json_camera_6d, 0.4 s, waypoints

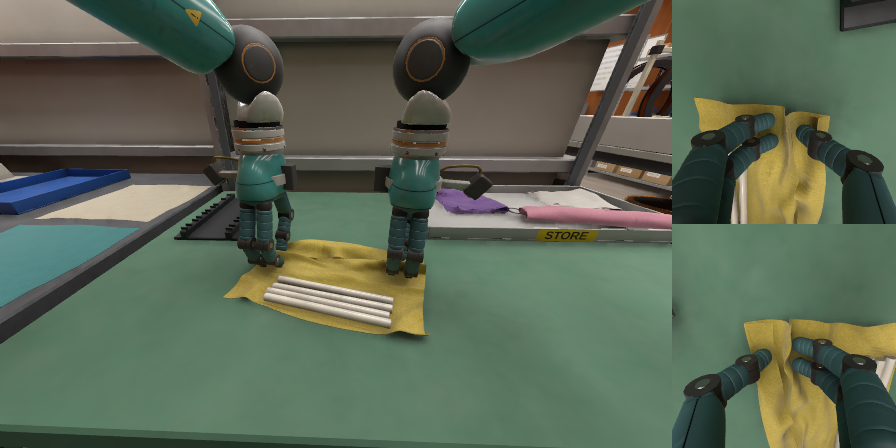R 93 52 343, 0 90 44, -24 43 -87, 20, tips 0 -21 145, 12 16 146, -12 15 146. L -92 42 362, 1 90 44, 24 -43 87, 18, tips 0 20 145, 12 -17 146, -12 -13 147. Base. Head 0 26. Camera 212, 0 -90 -43
{"right": {"position": [0.093, 0.052, 0.343], "rotation": [0.970, 0.109, -0.217, -0.242, 0.430, -0.870], "gripper": 0.020, "thumb": [0.000, -0.021, 0.145], "index": [0.012, 0.016, 0.146], "middle": [-0.012, 0.015, 0.146]}, "left": {"position": [-0.092, 0.042, 0.362], "rotation": [-0.972, -0.097, 0.216, 0.237, -0.425, 0.873], "gripper": 0.018, "thumb": [0.000, 0.020, 0.145], "index": [0.012, -0.017, 0.146], "middle": [-0.012, -0.013, 0.147]}, "base": [0.000, 0.000, 0.000], "head": [-0.002, 0.451]}

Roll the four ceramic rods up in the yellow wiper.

{"right": {"position": [0.095, 0.051, 0.350], "rotation": [0.970, 0.108, -0.217, -0.242, 0.437, -0.866], "gripper": 0.064, "thumb": [0.000, -0.040, 0.146], "index": [0.012, 0.042, 0.146], "middle": [-0.012, 0.043, 0.146]}, "left": {"position": [-0.090, 0.043, 0.369], "rotation": [-0.970, -0.103, 0.222, 0.245, -0.429, 0.869], "gripper": 0.066, "thumb": [0.000, 0.041, 0.145], "index": [0.012, -0.042, 0.146], "middle": [-0.012, -0.043, 0.146]}, "base": [0.000, 0.000, 0.000], "head": [-0.010, 0.461]}
